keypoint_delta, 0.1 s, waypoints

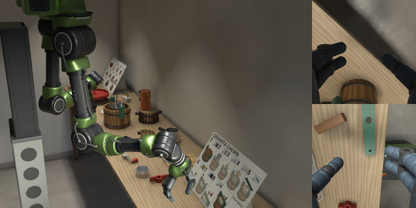R 100 743 1046, 0 100 0, -88 0 -47, 60, tips 0 -39 146, 12 38 146, -12 38 147. L -414 741 1864, 0 100 0, -90 0 44, 50, tips 0 34 145, 12 -33 146, -12 -33 146. Base. Camera 1753, 1 34 94, 100 -2 0

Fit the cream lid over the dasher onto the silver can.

R499499502501501499501501499t500500500i500500500m500500500 L500501502503500497495499501t500500500i500501500m500501500 B496485494
